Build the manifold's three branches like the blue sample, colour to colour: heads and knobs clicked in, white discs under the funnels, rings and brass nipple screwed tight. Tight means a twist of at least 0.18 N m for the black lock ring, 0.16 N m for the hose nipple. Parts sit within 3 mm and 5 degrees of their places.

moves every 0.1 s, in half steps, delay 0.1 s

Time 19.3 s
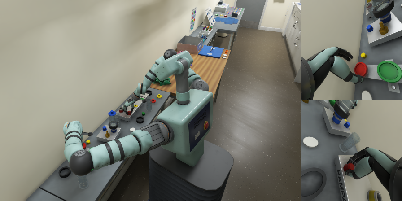C534 R465729551499600500404499474013t508524604i519550605m503550604e535632576 L402720472500600500526500404062t513498604i518423605m503423605e435660384

R504518501
hold
Rt509533485i498480490m501490496
R504510501t508528489i498483493m501491497
R506502500t508525491i498485494m501493498
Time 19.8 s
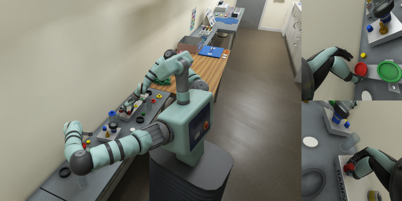C534 R465729551499600500404499474013t507523604i518550605m503550604e535632576 L402720472500600500526500404062t513498604i518423605m503423605e435660384

R504496501t507522493i498487495
R504490499t506518495i498489496m501494498
R506488498t506515496i500490497m501495499
R506486498t505515496
Rm500494498
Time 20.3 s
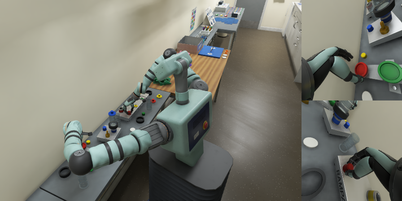C534 R465728552500600500404500473015t509523604i519551606m504551605e535630575 L402720473500600500526500404062t513498604i518423605m503423605e435660384

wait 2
Rt502507498i499494498m500496498
R504492499t501500500i500499500m501500500
Rt500499500i500501500m501501500
Rt500498500i500502500m501502500
Rt500498500i500502500m500502500
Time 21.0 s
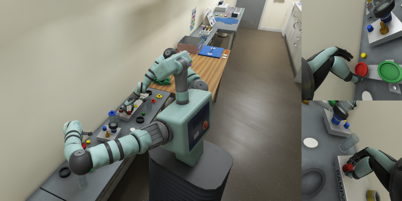C534 R465727552500600500404500473018t509522604i519553606m504553606e535630575 L402720473500600500526500404062t513498604i518423605m503423605e435660384

R502498499t500498500i500502500m500502500
Rt502493500i500509499m500509499
Rt503494500i499509499
Rt503497500i499507499m500506499
hold
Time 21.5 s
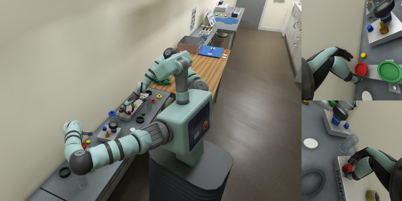C534 R465727551500600500404500473032t510516604i519560606m504561606e535629575 L402720472500600500526500404062t513498604i518423605m503423605e435660384

R504494499t501499500i499502500m500502500
R508474497t501497500i500503500m500503500 L503494501501512502500
R516456490500496500500i500502500 L503494501501524502500
R538456470500490500500 L502494499500528500500
R560472454500484500500 L500494500500528500500
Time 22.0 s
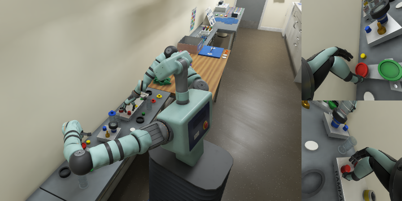C534 R466722550500600500404500472039t512514604i518565605m504565605e536624572 L402719473500600500518500402062t513498604i518423605m503423605e435661384

R570502451500478500500 L501494502500528500500
R568530453500474500500 L503496503500526500500
R558540459499478498500 L501502502500520500500
R546536467497484499500 L500506500500514500500
R532526476498488501500 L502504499
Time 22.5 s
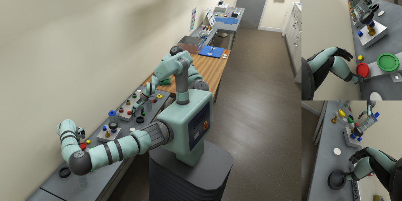C534 R482724538500600501411500455040t513513604i518565605m504566605e545628580 L402719473500600500493500400062t513498604i518423605m503423605e433665387

R522516484
R514506491500498500500
hold
hold
hold
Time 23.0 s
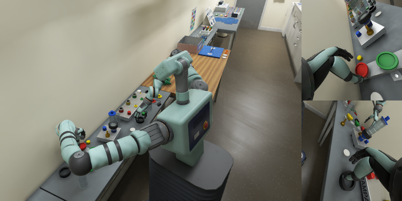C534 R487728535500600500414500450040t513513604i518565605m504566605e547635583 L402720473500600500490500400062t513498604i518423605m503423605e433665387

hold
L502516499
L500534500498500501500
L500538500
L502534499t500496500i500504500m500503500
L504522501t500494500i500506500m500505500
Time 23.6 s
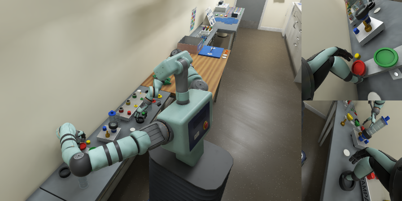C534 R487728535500600500414500450040t513513604i518565605m504566605e547634583 L401727473500600500490500400062t513498604i518423605m503423605e433669388

L504510501501500502500t500494500m500505500
Lt500495500i500506500m500505500
L502496499t500495500i500505500m500505500
Lt500495500i500505500m500505500
Lt500500501i500501500m500505500
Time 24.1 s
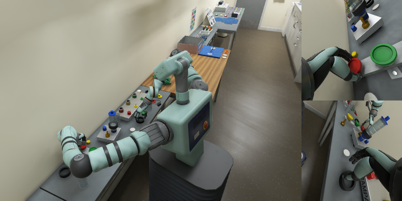C534 R487728535500600500414500450040t513513604i518565605m504566605e547634583 L401730473500600500490500400048t513491604i518431605m504430605e433671389

Lt500501500m500502500
Lt500494500i500503500
Lt501487499i500507500m500501500
Lt501484498i500509499m500503499
L502492499m500504499
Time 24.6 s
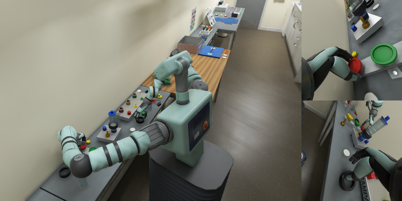C534 R487728535500600500414500450040t513513604i518565605m504566605e547634583 L401730473500600500490500400045t513490605i518432605m504432606e433671389

L502468499t501486498i499511499m500506499
L506442504
L521426518500498500500t500486498
L535418534500494500500
L546418548500492500500
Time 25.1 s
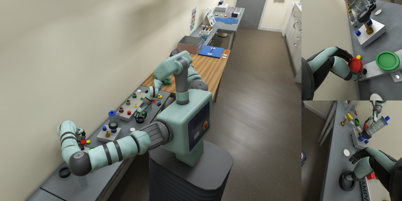C534 R487728535500600500414500450040t513513604i518565605m504566605e547634583 L403720475499600500491500400044t513489605i518433606m503433605e433666388

L551420554500492500500
L554420558500492500500
L554420558500492500500
L554420558499492498500
L554420558501492497500
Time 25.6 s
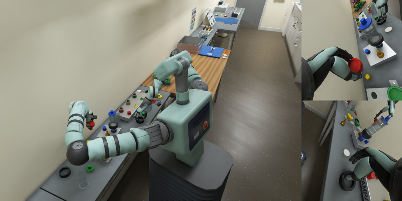C534 R487728535500600500414500450040t513513604i518565605m504566605e547634583 L416698489499600499499499400044t513489605i518433606m503433605e430658395

L554422558502492499500
L556426559500492500500
L558440569500490500500e488468574
L555462580502488499500
L550494589502490499500
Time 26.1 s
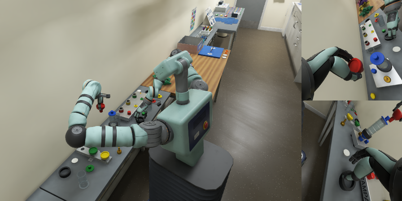C534 R487728535500600500414500450040t513513604i518565605m504566605e547634583 L430679506500600499507499400044t513489605i518433606m503433605e426650412

L543524589502490499500
L538544586502490499500
L533556584502492499500
L531560583503492501500
L531560583503490501500
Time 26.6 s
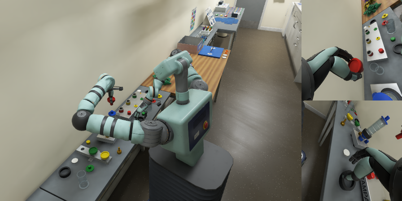C534 R487729535500600500414500450040t513513604i518565605m504566605e547634583 L441686531500600499517499401044t512489605i518433606m503433605e425652437

L533560582502490499500
L530562581500492500500
L527558571500492500500
L522554558503494501500
L512544536503496501500
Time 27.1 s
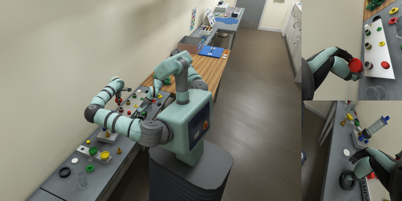C534 R487729535500600500414500450040t513513604i518565605m504566605e547634583 L449703553500600498525498403044t512489605i518433606m503433605e432661460

L505534515502498499500
L503518503
hold
hold
hold
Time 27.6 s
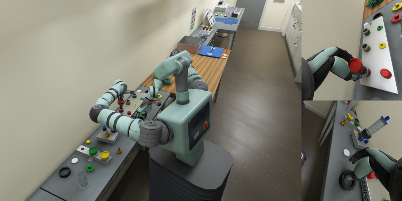C534 R487728535500600500414500450040t513513604i518565605m504566605e547634583 L451711559500600500527500404044t512489605i518433606m503433605e435666465

hold
hold
L498498494
hold
hold
hold
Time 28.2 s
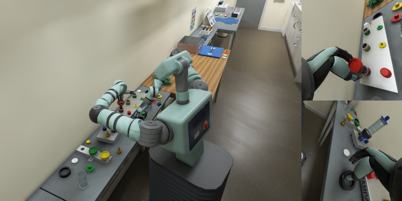C534 R487728535500600500414500450040t513513604i518565605m504566605e547634583 L450711559500600500527500404044t512489605i518433606m503433605e435666465

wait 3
L499506498
L499518498
L501520497
L501514497
L501506497
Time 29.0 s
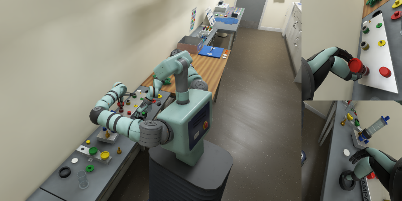C534 R487729535500600500414500450040t513513604i518565605m504566605e547634583 L450715559500600500527500404044t512489605i518433606m503433605e435668465

hold
hold
L501500497t503471493i500520496m500509498
L501504497t505453480i499532489m501516495
L501508497t508445469i499539483m501521493
L499512498i500540483
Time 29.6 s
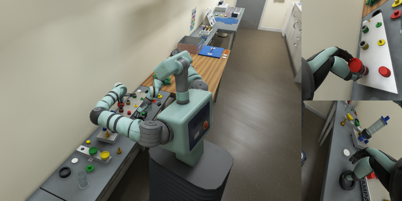C534 R487728535500600500414500450040t513513604i518565605m504566605e547634583 L450716559500600500527500404042t513488604i517433605m503434605e435669465

L499518498t508445468i501541482m501522493
L499520498
L499520498t507445467
L499526498
L499530498
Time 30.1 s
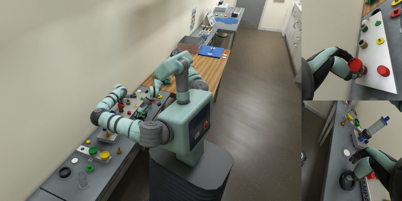C534 R487728535500600500414500450040t513513604i518565605m504566605e547635583 L450718559500600500526500404041t513487605i517433605m503434605e435671465

L499530498
L501522497
hold
hold
hold
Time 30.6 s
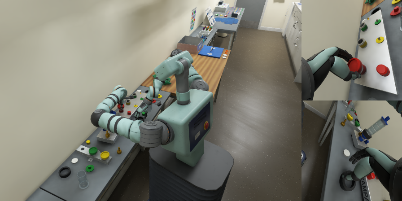C534 R487728535500600500414500450040t513513604i518565605m504566605e547635583 L450720559500600501527501404041t511487604i517434605m503434605e435672465

L499514498t508449473i499536486m501520493
L499506498t507454480i499532490m500517495
L502502499t505460485i499527492m500515496
L501496497t504467490i500522495m500512497
L499492498t504473494i502517497m501509498
L501490497t503476495i500516497m501508498
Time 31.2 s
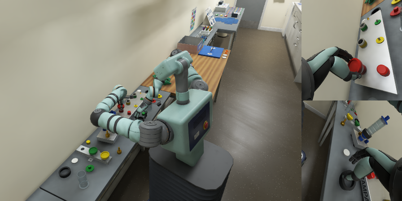C534 R487729535500600500414500450040t513513604i518565605m504566605e547635583 L450719559500600500526500404042t512489604i518434605m503434605e435672465

Lt502477496i499514498m501507499
Lt501478496i499513498
Lt501479496i499512498m500506499
Lt501480496
Lt501485498i500509499m500505499
Lt500495500i500503500m500502500
L501494497t500501500i500499500m501500500
Lt500501500i500499500m500499500
Lt500501500i500498500m500498500
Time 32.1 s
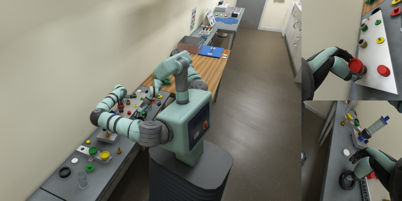C534 R487728535500600500414500450040t513513604i518565605m504566605e547634583 L450719559500600500527500404045t512491605i518433606m503433606e435671465

Lt500502500i500498500m500497500
Lt501506500i500495500m500494500
Li500494500m500494500
Lt501503500i500496500
R500498494 L501494496t501497500i500503500m500504500
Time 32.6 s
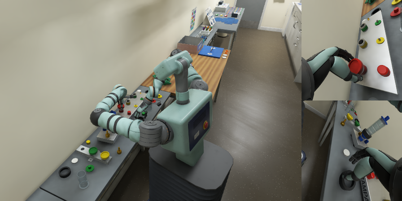C534 R487728535500600500414500450040t513513604i518565605m504566605e547634583 L450719559500600500527500404056t512496605i518427606m503427606e435671465

R489496474 L496476489t500491500i500510500
R477492451 L489458474501502502500t500490500
R466488427 L473460446499506504500t500496500i500499500m500506500
R456484409500502500500e424504463 L458470421500508506500t500497500
R451484403e414504447 L452476409500508506500i500504499m500502499
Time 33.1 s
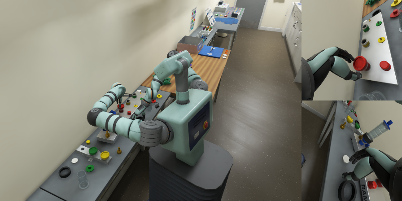C534 R483727526500600500414500450040t513513604i518565605m504566605e539636580 L447713553498600500525500403043t513488605i518434606m503432606e432667459

R453484402500502500500 L451478407498508505500t500494499i500510499m500501499
R454484404 L452480409498508505500t500498500i500503500m500501500
R455484406499502503500 L454480410498508507500t500497500i500501500m500502500
R457486405 L453486408498508507500t500501500i500498500m500501500
R455484406501502502500e442494417 L452492409498510507500
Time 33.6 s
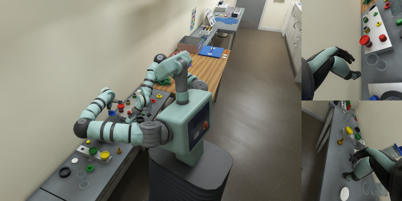C534 R469724499501600500413501452040t513513604i518565605m504566605e517636563 L433707528492600500517501402036t513485604i518436605m503435605e424663433

R455486406500504500500e447492408 L452500409496510508500
R455490408e455502412 L452506409498508507500
R463506424499502503500e463520428 L454510410498508505500
R475524445e471534453 L455514412498508507500
R487530475e481536475 L454516416498508507500
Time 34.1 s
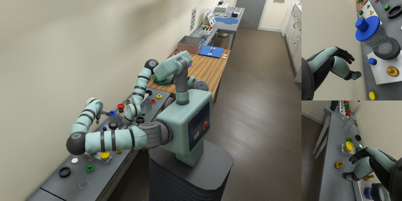C534 R457723474501600501411501454040t513513604i518565605m504566605e504636540 L420708503486599500509501400037t513485604i518436605m503436605e426661407

R498528494e489536498 L457516418498508507500
R503516501e495522504 L463512428498506507500
L471512440498506505500
L479504458
L489502474499502503500
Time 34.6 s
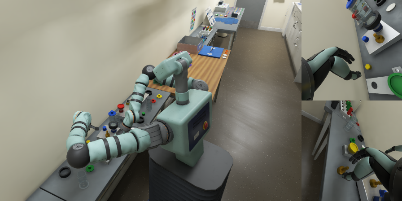C534 R455729470500600500411500454040t513513604i518565605m504566605e501642537 L408713482480598500502501400037t513485604i518436605m503436605e433657389

L496500489
L499498498
hold
hold
hold
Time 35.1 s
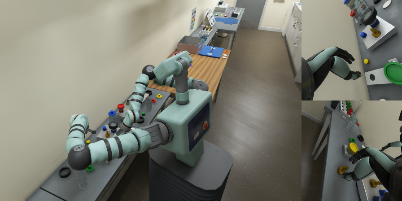C534 R455729470500600500411500454040t513513604i518565605m504566605e501642537 L406714479479598500501500400037t513485604i518436605m503436605e434656387

hold
L504496501
L505496502
L505496502
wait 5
R503516501
R503536503
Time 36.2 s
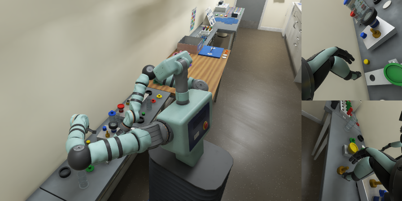C534 R455729470500600500411500454040t513513604i518565605m504566605e501642537 L406714479479598500501500400037t513485604i518436605m503436605e434656387

R503540503
R503532501t500503500i500498500m500497500 L503496501
R502520499t500506500i500495500m500495500
R504510499m500495500
R504502501t500505500i500495500m500495500
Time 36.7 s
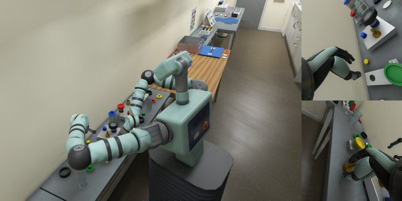C534 R455738471500600500411500454035t513515604i518563605m504563605e499651537 L406714479479598500501500400037t513485604i518436605m503436605e434656387

Rt500504500i500496500m500495500
R503498501t500504500i500496500m500495500
Ri500496500m500495500
Rt500499500i500498500m500495500
Rt500501500i500499500m500499500
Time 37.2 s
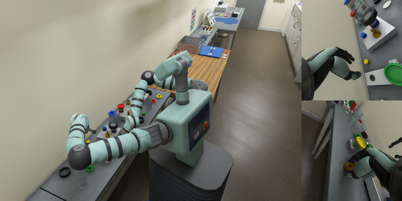C534 R455739471500600500411500454023t513520605i518557605m504556606e499652537 L406714479479598500501500400037t513485604i518436605m503436605e434656387

Rt500506499i500498499m500500499
Rt501511498i499495499m500499499
R504492501
R507470508i499494499m500496499
R512444521500502500500t501509498i500492498
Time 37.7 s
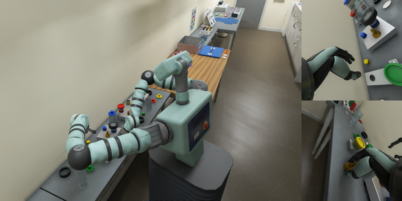C534 R455738471500600500411500454022t513522604i517557605m504556605e499651538 L406714479479598500501500400037t513485604i518436605m503436605e434656387

R525432547500504500500e527434535
R539432569500506500500t500511498m500496499
R543434582500508500500t500511497
R544436584500508500500
R541442587500508500500
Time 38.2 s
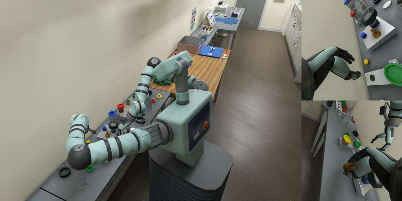C534 R463720487499600500409499459021t513522604i518556605m503555605e509636550 L406714479479598500501500400037t513485604i518436605m503436605e434656387

R540448592501508497500e574446555
R538460599501508497500e580452553
R533470603500508500500e582468552
R528482607500508500500
R525490610501508497500
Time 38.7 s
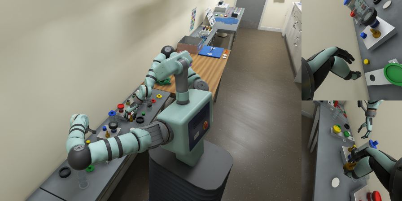C534 R472710514499600499406499465021t513522604i518556605m503555606e530623568 L406714479479598500501500400037t513485604i518436605m503436605e434656387

R525496610501508497500
R525498610502508499500
R525498610502508499500
R523496610502508499500e559498518
R521496611502508499500e565520530
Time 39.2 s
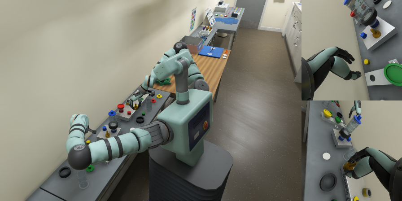C534 R478709544500600500404500472021t513522604i518556605m503555606e550620577 L406713479479598500501500400037t513485604i518436605m503436605e434656387

R523500610500508500500e569548540
R523500610500508500500e569560540
R521502611502508499500
R516506609502506499500
R511510606502506499500
